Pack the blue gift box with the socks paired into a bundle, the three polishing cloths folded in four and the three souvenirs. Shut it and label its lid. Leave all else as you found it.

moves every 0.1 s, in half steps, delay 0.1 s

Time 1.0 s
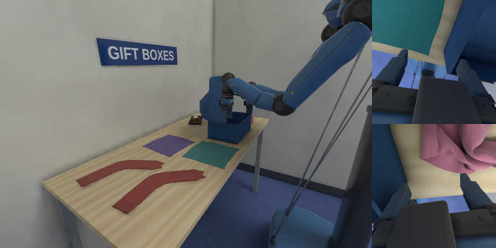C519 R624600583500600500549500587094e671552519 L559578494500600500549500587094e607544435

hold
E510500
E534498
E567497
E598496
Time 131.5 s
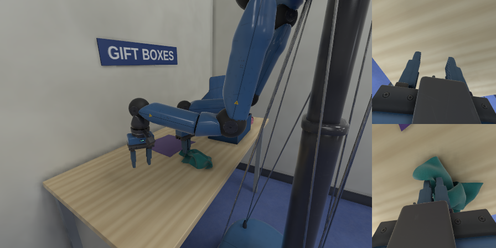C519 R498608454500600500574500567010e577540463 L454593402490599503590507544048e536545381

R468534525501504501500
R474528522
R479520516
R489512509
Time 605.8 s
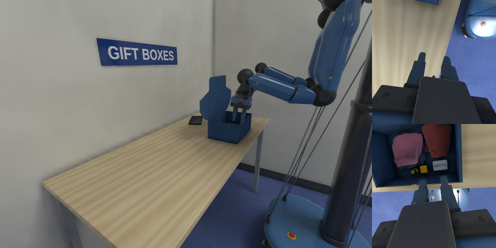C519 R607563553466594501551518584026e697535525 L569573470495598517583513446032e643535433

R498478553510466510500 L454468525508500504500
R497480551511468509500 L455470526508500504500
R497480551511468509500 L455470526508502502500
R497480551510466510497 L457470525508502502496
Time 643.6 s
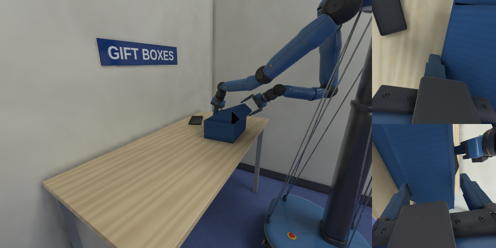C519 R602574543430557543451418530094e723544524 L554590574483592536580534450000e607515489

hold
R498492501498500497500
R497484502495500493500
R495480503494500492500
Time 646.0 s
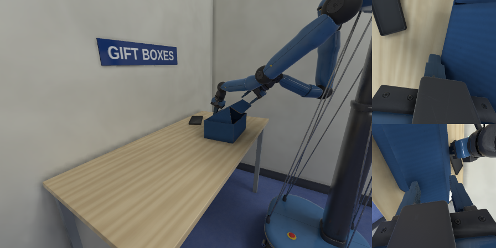C519 R601561544437568538443427536054e714546522 L554590574483592536580534450000e607515489

R482508510502500503500
R490514507
R492514506502500503500
R492516506502500503500
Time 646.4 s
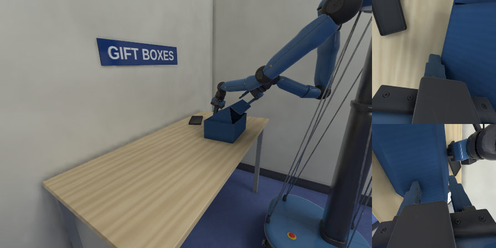C519 R598563546436566539444425535054e712546522 L554590574483592536580534450000e607515489

R492514506503500505500
R490512507
R489512508501500502500
R489510508501500502500
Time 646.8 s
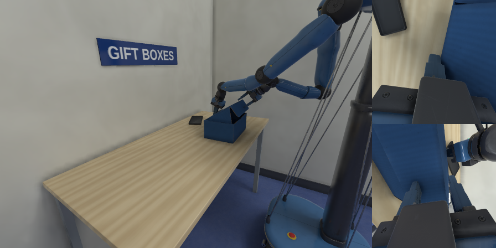C519 R596566547435564540446423534054e712546522 L554590574483592536580534450000e607515489

R489510508502500503497
R489508508502500503500
R490506507502500503494
R490506507502500503500
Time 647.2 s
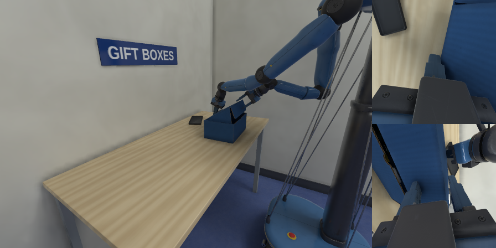C519 R593568549434562541447422533054e711546522 L554590574483592536580534450000e607515489

R489506508502500503491
R489504508502500503500
R491504504502500503500
R492502503
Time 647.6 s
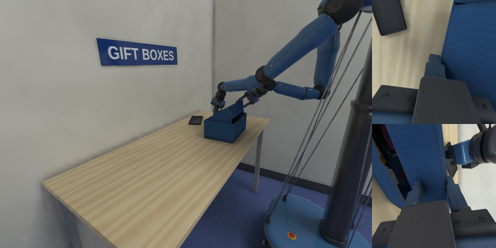C519 R592569550433561542448421532045e710546522 L554590574483592536580534450000e607515489

R492500503
hold
hold
R497500502
hold
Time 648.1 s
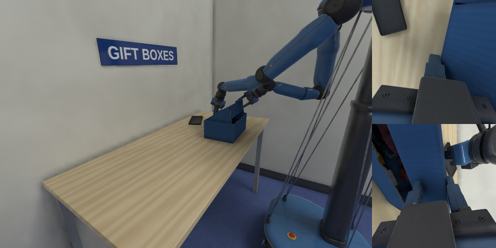C519 R591569550432560542449420532045e710546522 L554590574483592536580534450000e607515489

hold
R498504501502500503500
R500508500503500505500
R503514498505500507500
R503516498504500509500
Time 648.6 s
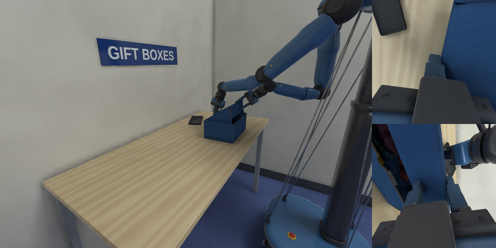C519 R591570550431559543450419531045e711546522 L554590574483592536580534450000e607515489

R503518498505500511500
R503518498507500510500
R503518498507500510500
R502518499507500510500
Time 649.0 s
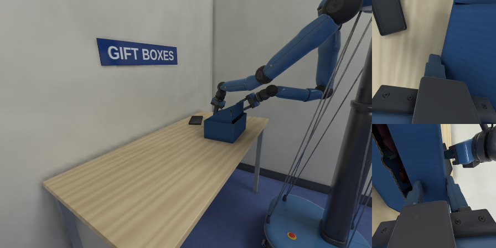C519 R593573549427552545456414528045e715546522 L554590574483592536580534450000e607515489

R502518499506500508500
R502516499504500509500
R502514499504500509500
R502512499505500507500
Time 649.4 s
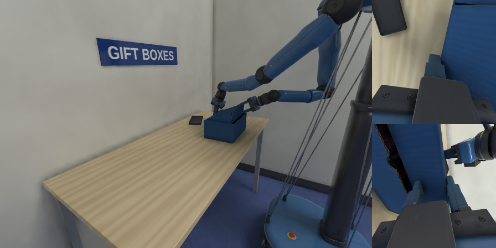C519 R593576549424545547462410524045e718545523 L554590574483592536580534450000e607515489

R500510500
R499506498502500503500
hold
hold
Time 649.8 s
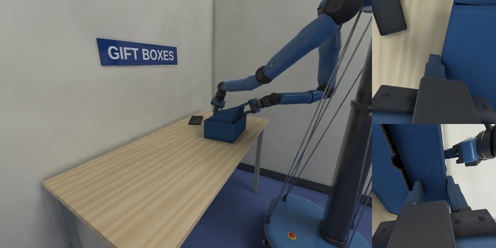C519 R594578549422541548466409522045e719545523 L554590574483592536580534450000e607515489

R498500501
hold
R498500501499500498500
R500500500494500492500
R500498500490500485500
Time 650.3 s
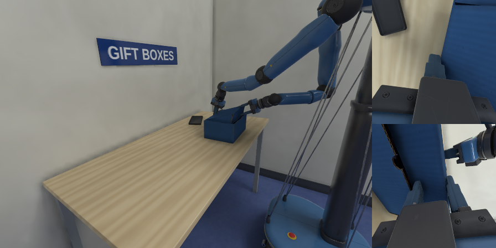C519 R594579549423541548465409522045e719545523 L554590574483592536580534450000e607515489

R502498499487500478500
R503498498485500474505
R503500498483500473500
R505502497483500473513
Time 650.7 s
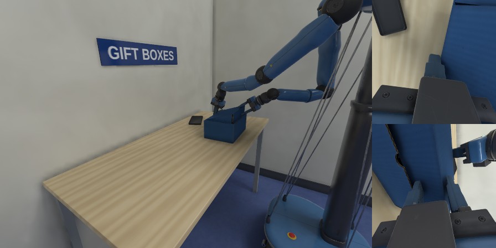C519 R595578548430557544452418530045e716545522 L554590574483592536580534450000e607515489

R508504494484500477500
R508504494486500480507
R510510493490500482500
R511514492493500486505
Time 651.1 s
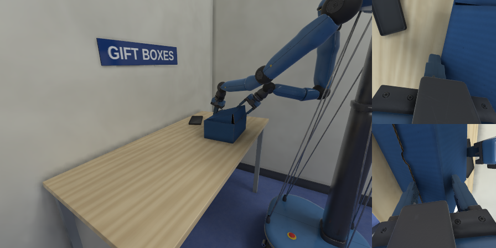C519 R596579547440571537440430538065e710546522 L554590574483592536580534450000e607515489

R513522491492500489500
R510524493494500492500
R508524497495500493500
R508524497497500495500
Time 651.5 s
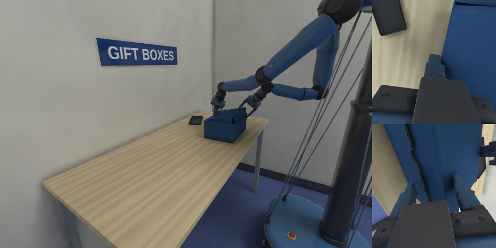C519 R598583546448579532433439542071e708546522 L554591574483592535580534450000e607515489

R505526497498500497500
R503524498498500497500
R502514499498500497500
hold
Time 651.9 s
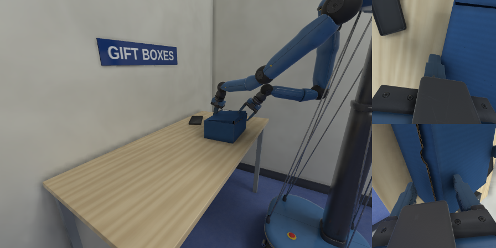C519 R600589545450581530431442543071e708546522 L554591574483592535580534450000e607515489

hold
hold
R500504500
R500510500
R500512500
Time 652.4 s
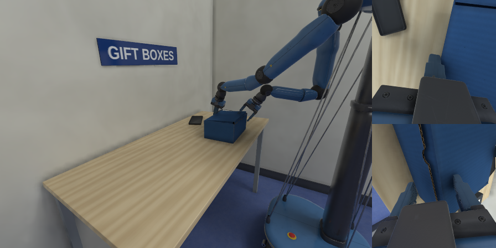C519 R600590545451582530431442544071e708546522 L554591574483592535580534450000e607515489

R500512500
R500510500
R500508500
hold
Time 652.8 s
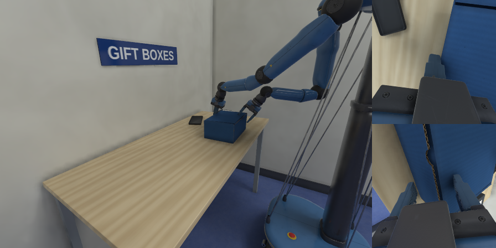C519 R600592545451582530431442544071e708546522 L554591574483592535580534450000e607515489

R500504500
hold
hold
hold
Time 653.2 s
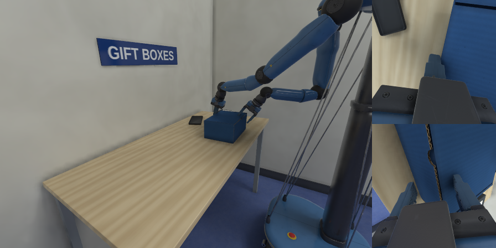C519 R600593545451582530431442544071e708546522 L554591574483592535580534450000e607515489

R503490501498504501500 L498492501
R507478500496508505500 L497482502
R507472500491516508500 L495476503
R508472502489522512500 L495474503
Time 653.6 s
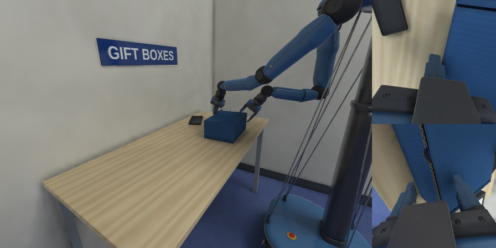C519 R601590545450581531434442548070e709546522 L553588574483592535580534450000e607515489

R508470502489526515500 L497474502
R507472503487528516495 L497474499
R507476507484530516500 L498476494496498498500
R510480510483530517492 L499476491492498496500
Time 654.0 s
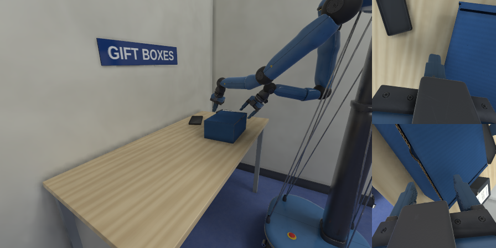C519 R602584546448578533453441565070e712546522 L553583574483592535580534450000e607516488

R512480514484528519500 L498476487491500494500
R514478517485528517500 L500476478489500495500
R516480520485528517495 L501476473489498495500
R516482523484528519491 L498480470491498494500
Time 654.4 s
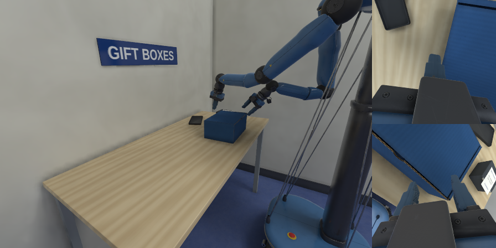C519 R605580548445576535474444579062e716545521 L553578571486595529581528448000e606515489

R518484526484528519500 L497486468491500494500
R518486529484528519497 L497490468491500497500
R516490530484528519500 L497496468491500497500
R516492530482526520500 L496500466492498496500
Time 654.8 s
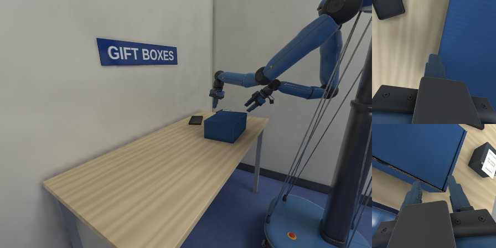C519 R609576555442572538503455589050e720545520 L552575564489597522582521447000e606516487

R517496532482526520500 L494502463492498496500
R516500533484526519495 L493502459491500494500
R513502537485526520500 L492500454491500494500
R514502541483526521500 L491502452492498496500
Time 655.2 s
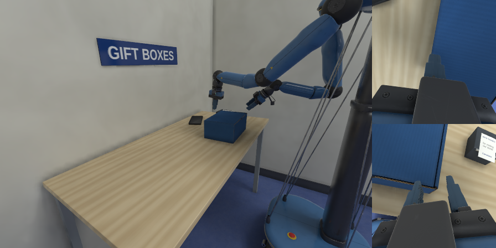C519 R612575562439568541526469591045e724544517 L551575555493599515583514447000e605518484

R515504546480526521500 L490504451492500496500
R514506549480526521497 L490502451492500496500
R513506550482524520500 L491502452491498497500
R511506551482524520500 L492502454491498497500
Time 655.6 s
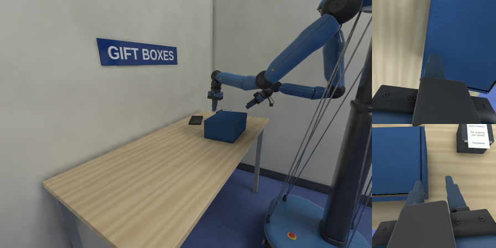C519 R615577572437564543548488587042e725543513 L548576544496599510584509447000e604521479

R509508552482524520500 L491502460492500496500
R509508552482524523495 L491502462492500496500
R508508550482524523500 L494502467492500496500
R508508550480522521500 L496500473492498496500
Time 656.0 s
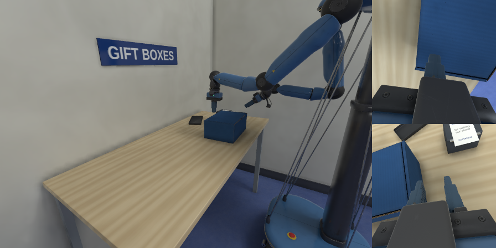C519 R617578582435561545561507579037e721544510 L547576536498600504584504447000e603523476

R506510547480522521500 L498500487
R506510544480522521500 L499500496497500499500
R504510544480522524500
R504514544480522524500
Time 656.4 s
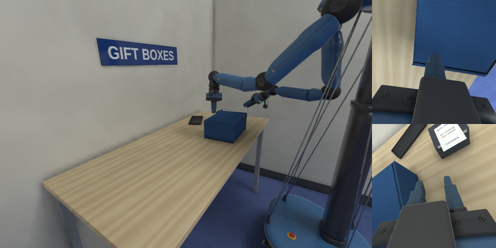C519 R619581594433556548571532563037e717545511 L546576533500600500585500447000e602523476

R501518543480522521500
R499518544480520521500
R498522543480520524500
R495524542480520524500
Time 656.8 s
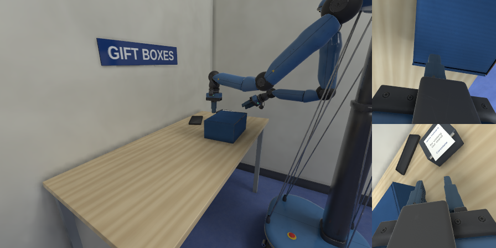C519 R619585604431552550572553544037e712545514 L546576533500600500585500447000e602522476

R494524541479520522500
R495522538477520523500
R491522533478518525500
R491520528480518524500
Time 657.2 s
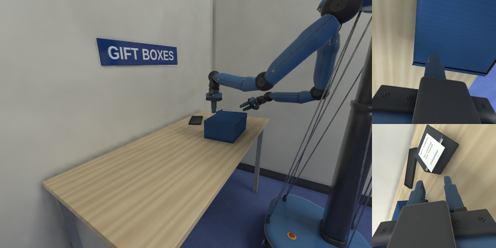C519 R617590613430548553566571523037e707546519 L546576533500600500585500447000e602522476

R488520525480518524500
R486520522478518525500
R485518520478516525500
R484518519477516523500
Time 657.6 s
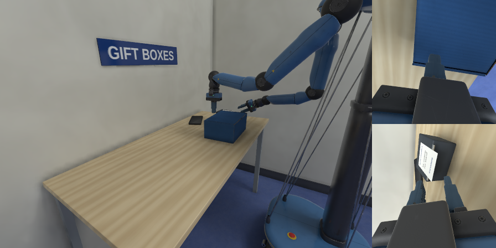C519 R614595618428543555553585502037e703546524 L546576533500600500585500447000e602522476

R485518517477516523500
R486516515478516525500
R489516512483512521500
R491510511487510516500
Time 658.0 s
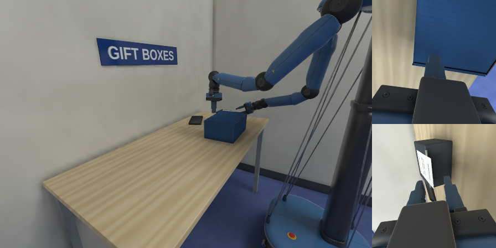C519 R611599622427539557535592482037e699546529 L546576533500600500585500447000e602522476

R496506505491506508500
hold
hold
hold
hold
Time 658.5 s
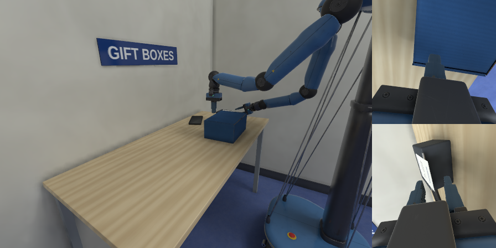C519 R610600623427538557529593477037e697546531 L546576533500600500585500447000e602522476

hold
L502498499
hold
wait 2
R491500501503498505500
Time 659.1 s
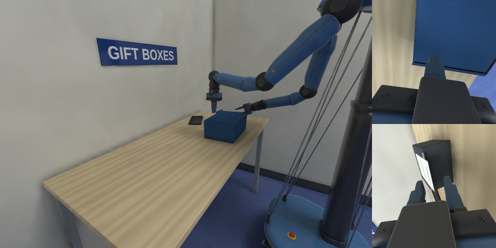C519 R610600623427538557530593477037e697546531 L546576533500600500585500447000e602523476

R486500505507500510495
R485504506508500511500
R487504509507500510492
R485502510510500510500
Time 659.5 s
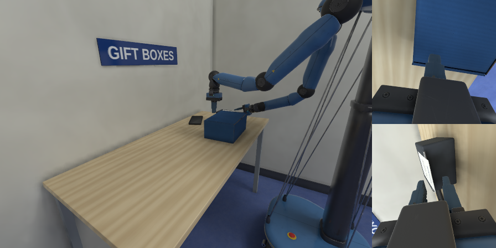C519 R607601624425530558523595481029e695545534 L546576533500600500585500447000e602523476

R485504510511500512500
R486502512509500513500
R486500515508500511494
R486500515508500509500
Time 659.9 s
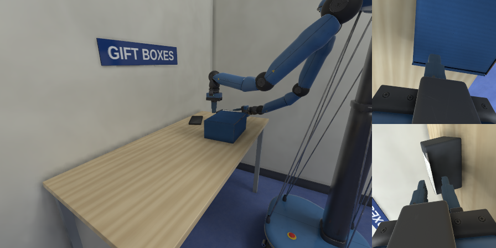C519 R604601627422519560515598488024e691544539 L546576533500600500585500447000e602523476

R486500512508500509500
R489500508506500508500
R492498506503500505500
R495498503502500503500
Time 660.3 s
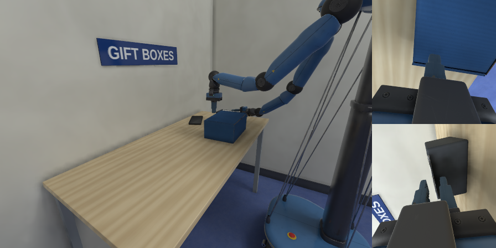C519 R602601629422511561509599493023e684541547 L546576533500600500585500447000e602523476

R497500502502502503500
hold
R500500500
hold
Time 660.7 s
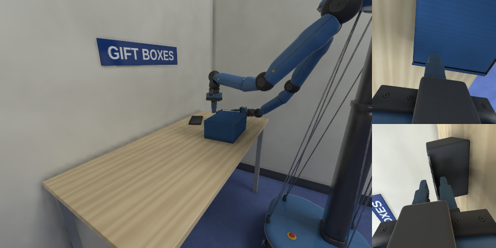C519 R601601630422509562507600494023e682539550 L546576533500600500585500447000e602523476

hold
R500498500500500500494
hold
R500498500
hold
R500498500500498500495
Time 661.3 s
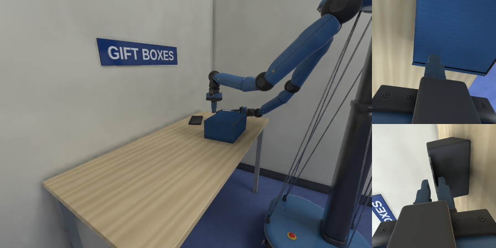C519 R601601630422509562507600494017e682539550 L546576533500600500585500447000e602523476

hold
hold
R502500499500500500496
hold
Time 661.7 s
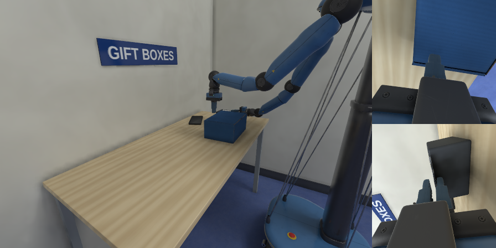C519 R601601630421509561507600494012e682539550 L546576533500600500585500447000e602523476

R500498500500502500497
hold
R500500500500500500500
hold
